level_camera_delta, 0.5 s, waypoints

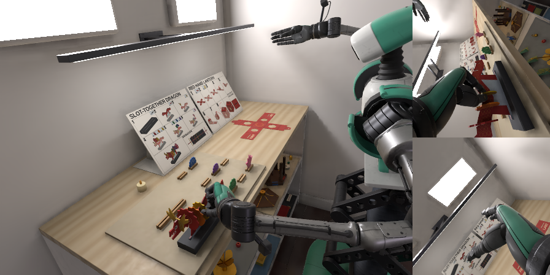R 313 88 1171, -99 14 -8, -7 2 100, 96, tips 15 -12 123, 21 106 124, 4 106 125, -13 107 122, -28 104 102. L -44 482 538, -70 59 41, -42 12 -90, 0, tips 14 -36 126, 17 -52 126, 7 -45 64, -10 -42 57, -22 -41 52. Base. Camera 580, -4 43 90, 100 10 0

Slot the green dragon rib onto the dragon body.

R500500500 L513483497500500500513t501508499i498486500m500501509r500501504l501503504 B500500500
